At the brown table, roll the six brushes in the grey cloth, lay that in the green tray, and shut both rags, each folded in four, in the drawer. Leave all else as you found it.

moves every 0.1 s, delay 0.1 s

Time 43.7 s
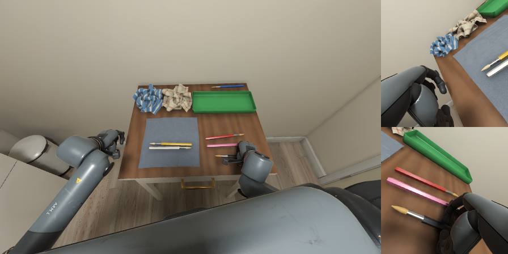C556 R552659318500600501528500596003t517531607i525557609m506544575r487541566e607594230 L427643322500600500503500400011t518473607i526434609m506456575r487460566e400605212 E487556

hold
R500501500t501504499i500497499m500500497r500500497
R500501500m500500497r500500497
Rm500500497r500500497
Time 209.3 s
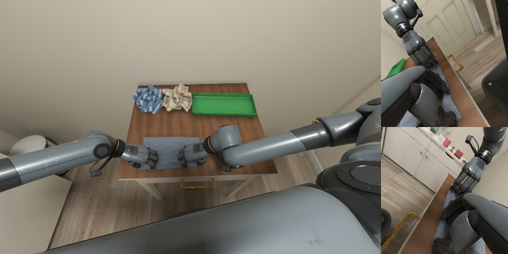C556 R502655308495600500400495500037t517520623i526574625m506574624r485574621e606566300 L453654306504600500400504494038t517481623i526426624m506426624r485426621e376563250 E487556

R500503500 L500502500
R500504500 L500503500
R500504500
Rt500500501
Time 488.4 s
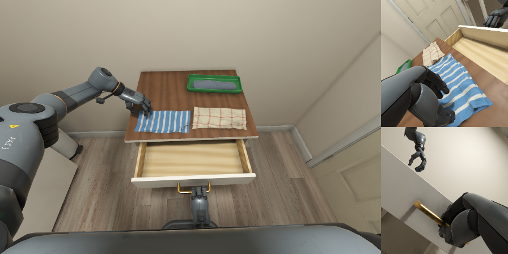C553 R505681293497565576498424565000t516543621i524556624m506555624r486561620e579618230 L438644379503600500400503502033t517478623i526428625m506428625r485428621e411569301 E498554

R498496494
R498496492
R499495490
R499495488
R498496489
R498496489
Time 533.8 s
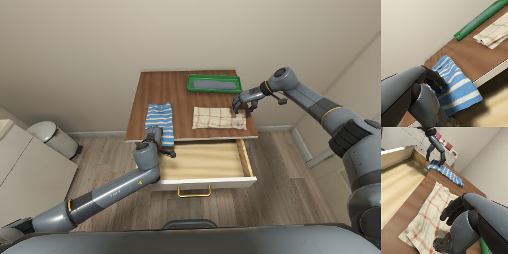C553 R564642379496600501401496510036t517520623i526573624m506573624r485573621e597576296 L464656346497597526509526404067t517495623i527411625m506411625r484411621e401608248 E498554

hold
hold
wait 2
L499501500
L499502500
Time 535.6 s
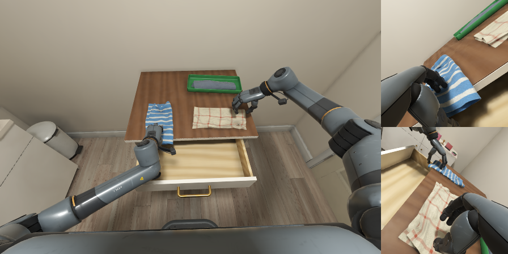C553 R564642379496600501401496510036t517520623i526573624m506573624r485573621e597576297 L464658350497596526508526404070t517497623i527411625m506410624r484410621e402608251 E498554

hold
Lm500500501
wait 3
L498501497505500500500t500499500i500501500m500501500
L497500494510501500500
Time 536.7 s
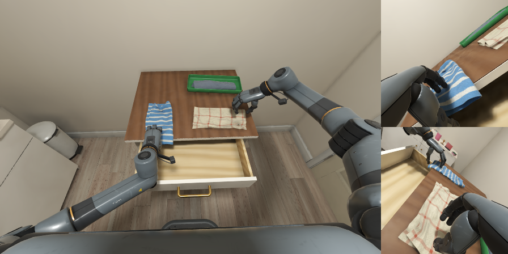C553 R564642379496600501401496510036t517520623i526573624m506573624r485573621e597576297 L463658348496590544508544411069t517496623i527411625m506410625r484410621e402609244 E498554

L500504502512500501500t500499500i500501500m500501500r500501500
L500503504510500501500t500497500i500503500m500503500r500502500
L500502506507501500500t500494500m500502500r500502500
L500501508505501500500t500497500m500502500
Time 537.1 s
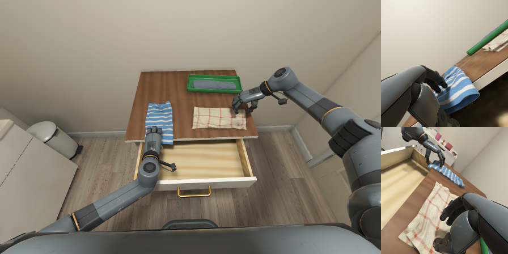C553 R564642379496600501401496510036t517520623i526573624m506573624r485573621e597576296 L463659349495580560507560421066t517495623i527412625m506412625r484412621e404611241 E498554

L500500508503500500500t500496500i500502500r500503500
L500500506502500500500t501489500i499507500m500504500r500504500
L500498503502500500500t500498500i500504500m500504500
L500496499503500501500t500492500i500505500m500504500r501506500
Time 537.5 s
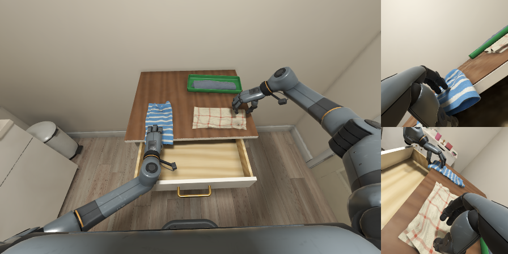C553 R564642379496600501401496510036t517520623i526573624m506573624r485573621e597576296 L463659353495576564506565424056t517488623i527416625m506414625r484415621e405611244 E498554

L500493497t499502500i500502500m500502500r500502500
L500492497502500500500t500498500i500502500r500505500
L500491498503500500500t501488498i499508499m500505499r500506500
L500492498t500499500i500502500m500505500r500502500e496497500
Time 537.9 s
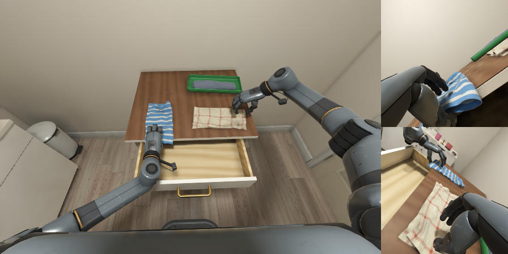C553 R564642379496600501401496510036t517520623i526573624m506573624r485573621e597576296 L463657352495574567506567426049t517484624i527420625m506418625r484419621e405611243 E498554

L500494498501500500500t500493499i500505499r500504500
Lt499506501i500498501r500499500
Li500498500
hold
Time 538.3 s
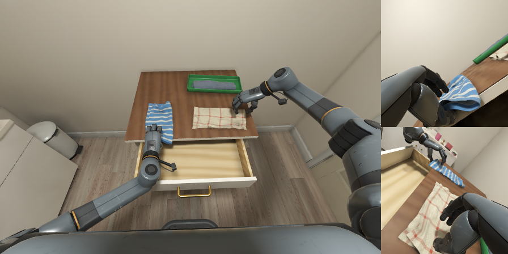C553 R564642379496600501401496510036t517520623i526573624m506573624r485573621e597576296 L463654351495572569506569428038t517479623i526425624m506423625r485424621e403610243 E498554

Lt500502500i500499500
hold
L500499500501500500500t501497500i500501500m500501500r500504500
L500496499t501491499i500504500m500502500r501506500
L500494499502500500500t500496500i500504500m500504500r500503500
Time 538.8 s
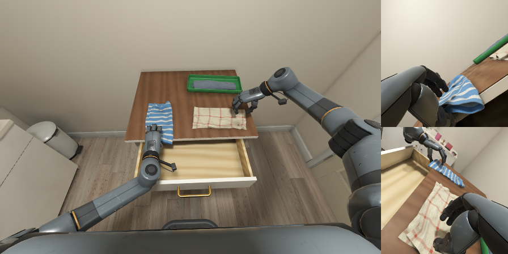C553 R564642379496600501401496510036t517520623i526573624m506573624r485573621e597576296 L463654351495572569506569428044t516484624i526423625m506423625r485424621e403610243 E498554

L500494501503500500500t501490498i500506499m500504499r500504500
L500495503t500500501i500502500m500502500r500501500
L500496505502500500500t500497500i500502500m500501500r500504500
L500498506502500500500t500496500i500503500m500502500r500504500
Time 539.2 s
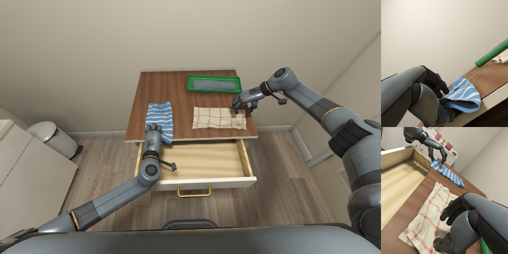C553 R564642379496600501401496510036t517520623i526573624m506573624r485573621e597576296 L463652352495570571506571430031t517475623i526428624m506427624r485429621e403610243 E498554

L500499506t500499500i500503500m500504500r500501500
L500500505t500490498i500505499m500503499r500502500
Lt500502500i500500501m500501500r500499500
Li500499501m500501501
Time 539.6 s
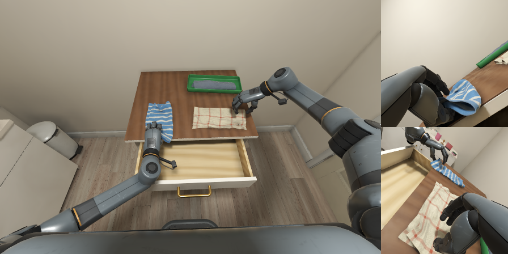C553 R564642379496600501401496510036t517520623i526573624m506573624r485573621e597576296 L463651354495569572506573432026t517474623i526431624m506430624r485431621e404610245 E498554

hold
Lm500501500
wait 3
Lt500498500i500503499m500502500r500502500
L500501500t500497500i500504499m500501500r501507500
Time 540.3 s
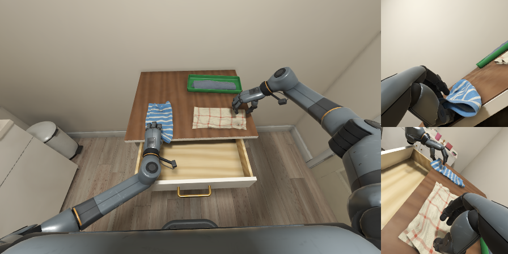C553 R564642379496600501401496510036t517520623i526573624m506573624r485573621e597576296 L463651354495569572506573432027t517475623i526431625m506431624r485431621e404610245 E498554

L500502499t500499500i500503500m500502500r500503500
L500502498t500497500i500504500m500505500r500505500
L500502498t500497500i500504500
L500502498i500505500m500505500r500505500
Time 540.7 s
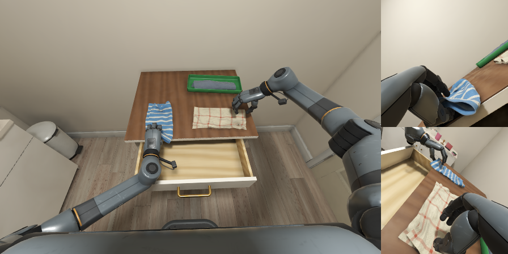C553 R564642379496600501401496510036t517520623i526573624m506573624r485573621e597576296 L463652354495569572506573431020t517472623i525436624m506436625r486437621e404610245 E498554

L500503497t499497500i500504500m500505500r501506500
L500504496t499497500i500504500m500505500r501506500
Lt500497500i500505500m500505500r501506500
L500501499t500497500i500505500m500505500r501506499
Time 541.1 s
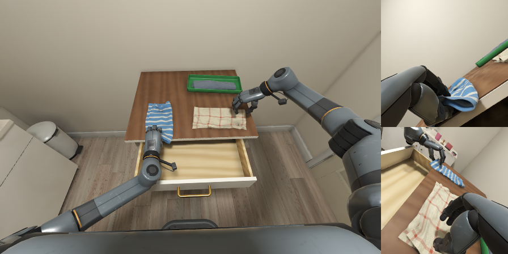C553 R564642379496600501401496510036t517520623i526573624m506573624r485573621e597576296 L463653353495569572506573432011t517469623i525441625m506441625r487443621e404611244 E498554

Lt500497500i500505500m500505500r501506499
Lt500496500i500505500m500505500r501506500
Li500505500m500505500
Lt500496500i499506499m500505500
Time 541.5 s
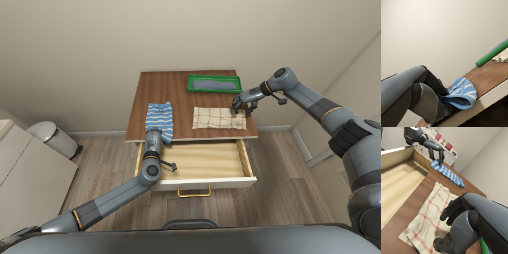C553 R564642379496600501401496510036t517520623i526573624m506573624r485573621e597576296 L463653353495569572506573431001t517465623i524446625m506447625r487450621e404611244 E498554

Lt500496501m500504500
Lt500495500
Lt501495499m500503499
Lt501488496i499508497m500505497
Lt502481493i499512495m500507496
Lt503478492i499513495m500507496
hold
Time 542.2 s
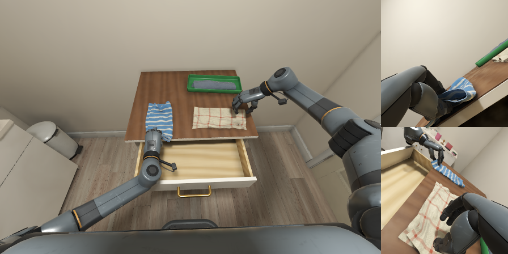C553 R564642379496600501401496510036t517520623i526573624m506573624r485573621e597576296 L463653353495569572506573432000t516463624i524450625m506451625r487452621e404611244 E498554

hold
Li499512495
hold
Lt503478492
Li499513494m500508496
Lt503477491
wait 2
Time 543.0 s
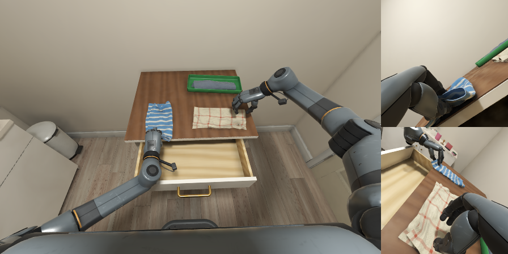C553 R564642379496600501401496510036t517520623i526573624m506573624r485573621e597576296 L463653353495569572506573431000t516463624i524450625m506451625r487452621e404611244 E498554

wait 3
L500496501498500500500
L500491502496500500500
L500486503493500500500
L500482504491499499500
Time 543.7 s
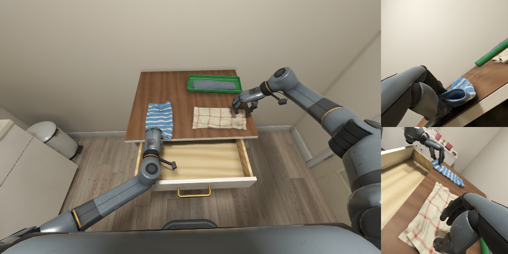C553 R564642379496600501401496510036t517520623i526573624m506573624r485573621e597576296 L463652353495570571506571430000t516463624i524450625m506451625r487452621e404610244 E498554

L500479504490500499500e495497503
L499478505490501500500
L499478506490503500500
L500478507491504499500
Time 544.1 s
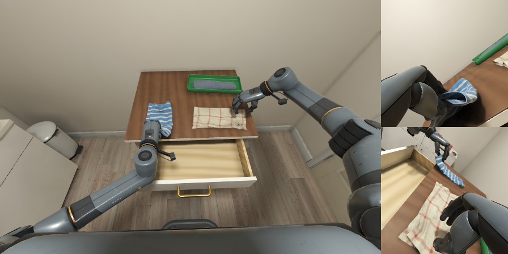C553 R564642379496600501401496510036t517520623i526573624m506573624r485573621e597576296 L463644354496579561506561421000t516463624i524450625m506451625r487452621e402609245 E498554

L499477507491504499500
L499478506490504500500
L500482505491503500500
L500485504493502500500
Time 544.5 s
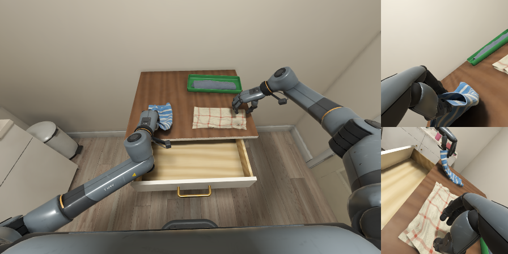C553 R564642379496600501401496510036t517520623i526573624m506573624r485573621e597576296 L463634357500588547501547412000t516463624i524450625m506451626r487452621e398605250 E498554

L500490503496502500500e494491511
L500494502498502500500
hold
L500498500499500500500
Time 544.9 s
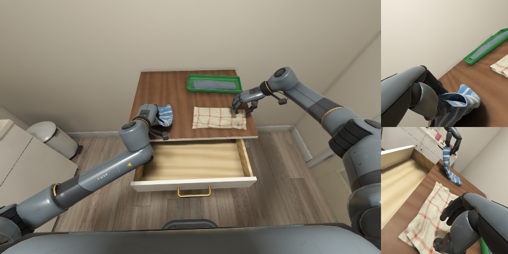C553 R564642379496600501401496510036t517520623i526573624m506573624r485573621e597576296 L463630358501591541498541409000t515462624i524450625m506451626r487452621e395601255 E498554

hold
hold
hold
hold
L500495502499501500500
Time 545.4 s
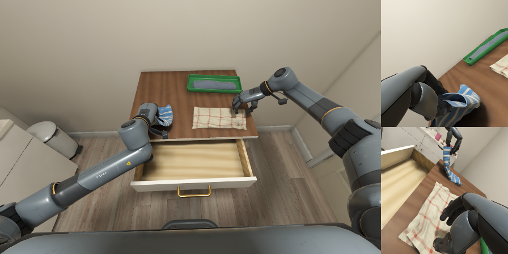C553 R564642379496600501401496510036t517520623i526573624m506573624r485573621e597576296 L463629358501592540498540408000t515462624i524450625m506451626r487452621e395601255 E498554

L500489504497501500500
L499481506495502500500
L499475508493504500500
L500471509492505500500
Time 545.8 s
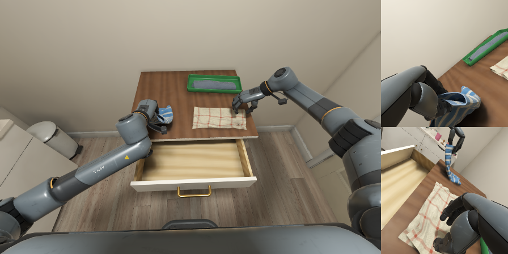C553 R564642379496600501401496510036t517520623i526573624m506573624r485573621e597576296 L463625360502593536496536407000t515462624i524450625m506451626r487452621e394599259 E498554

L500470510492505501500
L499471509492505501500e494477523
L499471507492507501500
L499472505493509501500
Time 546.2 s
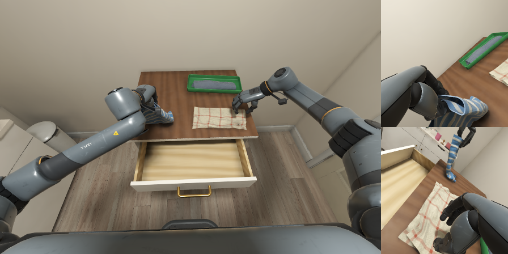C553 R564642379496600501401496510036t517520623i526573624m506573624r485573621e597576296 L463613363503597524488524404000t515462624i524450625m506451626r487452621e392591268 E498554

L500474504494511501500
L499475503495512501500
L498475502496512502500
L499476501496513502500
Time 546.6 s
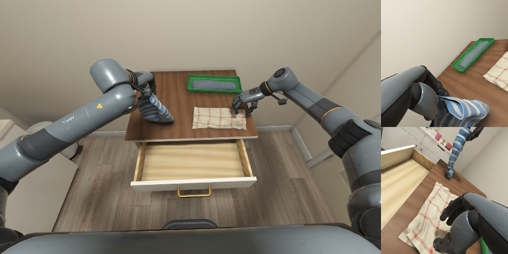C553 R564642379496600501401496510036t517520623i526573624m506573624r485573621e597576296 L462601365504599515473515405000t515462624i524450625m506451626r487452621e389581275 E498554

L499478501495513501500
L500481498496512501500
L500486495497512501500
L500492491498513501500
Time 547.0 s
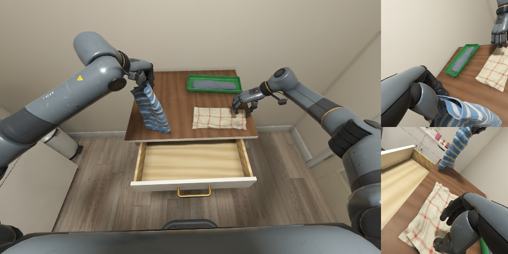C553 R564642379496600501401496510036t517520623i526573624m506573624r485573621e597576296 L462592365503600508455509411000t515462624i524450625m506451626r487452621e388574278 E498554

L499496488498513501500
L499499486499513501500
L500500485499513501500
L500500485499513501500
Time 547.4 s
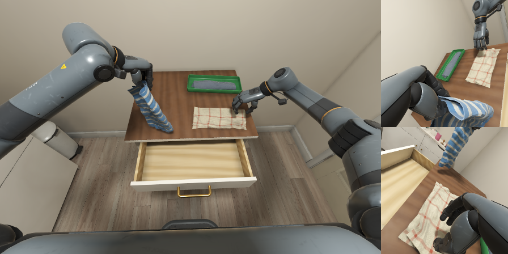C553 R564642379496600501401496510036t517520623i526573624m506573624r485573621e597576296 L462590361503600505440506420000t515462624i524450625m506450626r487452621e385571277 E498554

L500500485498514501500
L500499486499513501500
L499500486499513501500
L499500485499513501500
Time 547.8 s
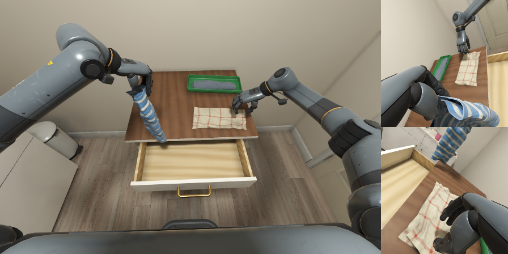C553 R564642379496600501401496510036t517520623i526573624m506573624r485573621e597576296 L462590353502600503423504436000t515462624i524450625m506450626r487452621e383570274 E498554

L500500485498513501500
L500500485498513501500
L500501484499513501500
L500502482499514501500
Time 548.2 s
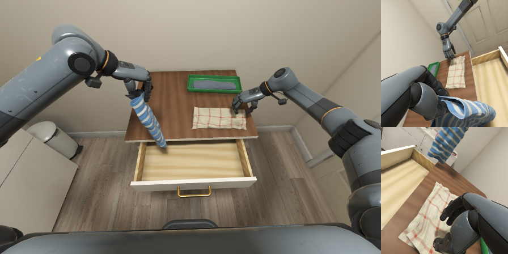C553 R564642379496600501401496510036t517520623i526573624m506573624r485573621e597576296 L462590347501600501412501452000t515462624i524450625m506450626r487452621e382569273 E498554

L499502481499514501500
L499503480500513500500
L499503479500513500500
L500504478500513500500
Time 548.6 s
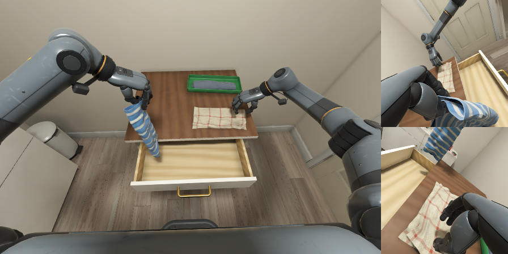C553 R564642379496600501401496510036t517520623i526573624m506573624r485573621e597576296 L461591340500600500405500469000t514462624i524450625m506450626r487452621e381569270 E498554

L500504479500513500500
L499503482499511500500
L499502485499509500500
L500502490500506500500
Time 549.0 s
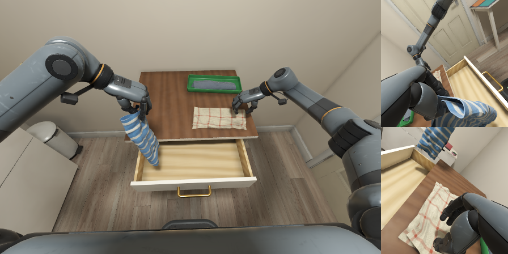C553 R564642379496600501401496510036t517520623i526573624m506573624r485573621e597576296 L461592330501600501401501490000t514462624i524450625m506450626r487452621e379569266 E498554

L500501494500504500500t505479492
hold
L500500499
hold
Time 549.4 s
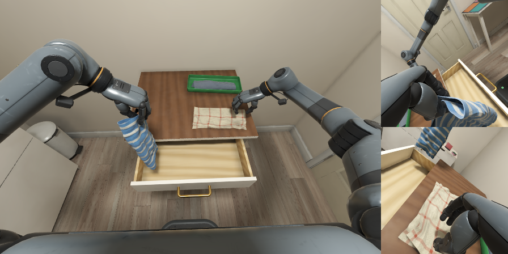C553 R564642379496600501401496510036t517520623i526573624m506573624r485573621e597576296 L461593327501600501400501497000t514462624i524450625m506450626r487452621e379570265 E498554

hold
L500500500
hold
hold
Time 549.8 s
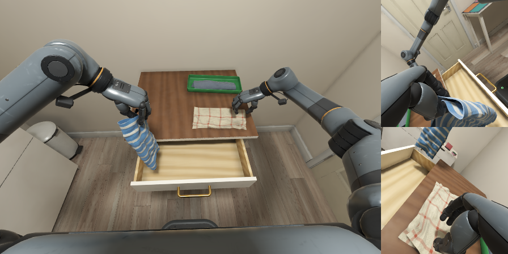C553 R564642379496600501401496510036t517520623i526573624m506573624r485573621e597576296 L461593326501600500400501496000t514462624i524450625m506450626r487452621e379570265 E498554

hold
hold
hold
hold
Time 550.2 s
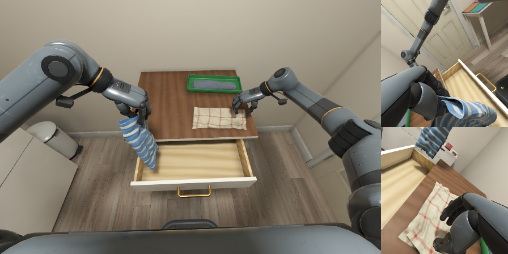C553 R564642379496600501401496510036t517520623i526573624m506573624r485573621e597576296 L461593326501600500400501496000t514462624i524450625m506450626r487452621e379570265 E498554

hold
hold
L504502500
L508504500
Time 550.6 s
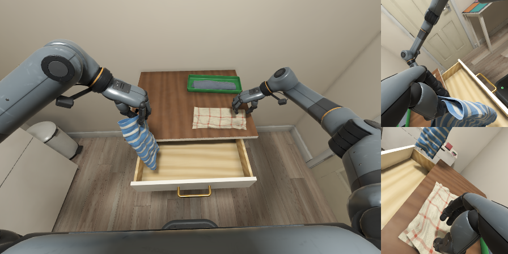C553 R564642379496600501401496510036t517520623i526573624m506573624r485573621e597576296 L461593326501600500400501496000t514462624i524450625m506450626r487452621e379570265 E498554

L513506501
L517509502
L519510503500500501500
L520511502
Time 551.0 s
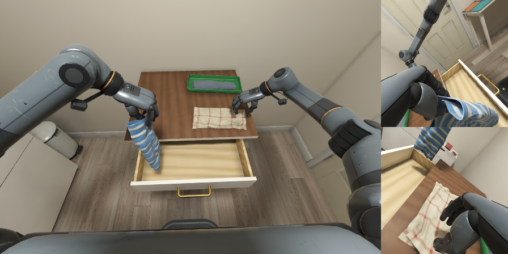C553 R564642379496600501401496510036t517520623i526573624m506573624r485573621e597576296 L467597327500600500400500497000t514462624i524450625m506450626r487452621e381572268 E498554

L520511502
L519512502
L518514501
L517516501
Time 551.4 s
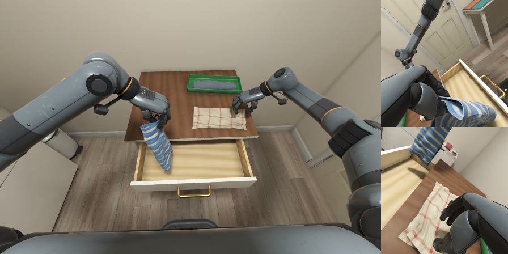C553 R564642379496600501401496510036t517520623i526573624m506573624r485573621e597576296 L475601328499600500400499497000t514462624i524450625m506450626r487452621e385575274 E498554

L515518501
L513519501
L513519501
L513519501
